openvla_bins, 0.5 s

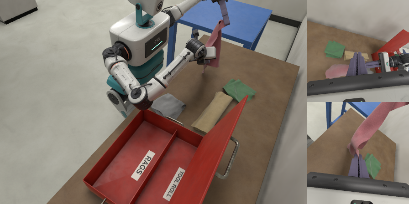R 278 -214 1083, 42 3 91, 91 -1 -42, 2. L 361 -392 1026, 22 97 -1, -46 10 -88, 2. Base. Camera 904, 1 -65 -76

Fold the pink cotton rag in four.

118 125 96 91 157 135 0 137 132 139 135 109 111 5 128 128 128
